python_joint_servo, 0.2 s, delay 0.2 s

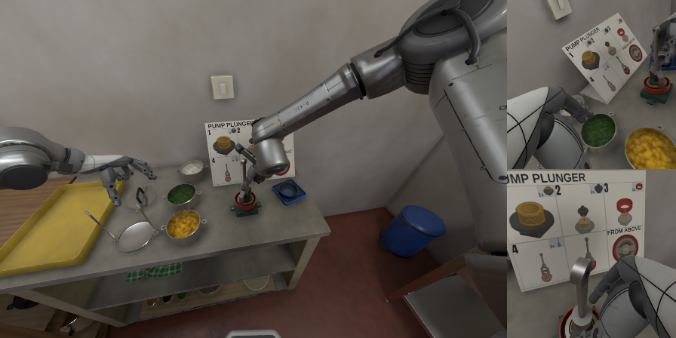R joints 116 37 -117 106 -111 43 -35, 591 13 154, 3 49 -87, 87 -44 -22, 26, tips 14 21 134, 16 80 135, 7 47 80, -11 44 71. L joints 73 107 -80 135 92 -34 30, 505 354 223, -9 -23 -97, -93 36 0, 102, tips 9 8 133, 25 -110 136, 7 -111 135, -11 -43 71. Torso joints 696. Base. Camera 140 0 604, 76 -2 -65, -2 -100 0
right.servo_j([2.020, 0.642, -2.042, 1.846, -1.936, 0.749, -0.616])
right.gripper.move(0.026)
right.move_thumb(0.014, 0.021, 0.134)
right.move_index(0.016, 0.080, 0.135)
right.move_middle(0.007, 0.047, 0.080)
right.move_ring(-0.011, 0.044, 0.071)
left.servo_j([1.268, 1.860, -1.394, 2.357, 1.605, -0.588, 0.529])
left.gripper.move(0.102)
left.move_thumb(0.009, 0.008, 0.133)
left.move_index(0.025, -0.110, 0.136)
left.move_middle(0.007, -0.111, 0.135)
left.move_ring(-0.011, -0.043, 0.071)
torso.move(0.696)
base.move(0.000, 0.000, 0.000)

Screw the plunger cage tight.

right.servo_j([1.993, 0.680, -2.190, 1.729, -1.755, 0.269, -1.353])
right.move_middle(0.007, 0.048, 0.079)
left.servo_j([1.268, 1.862, -1.394, 2.357, 1.606, -0.588, 0.527])
left.gripper.move(0.103)
left.move_thumb(0.009, 0.008, 0.134)
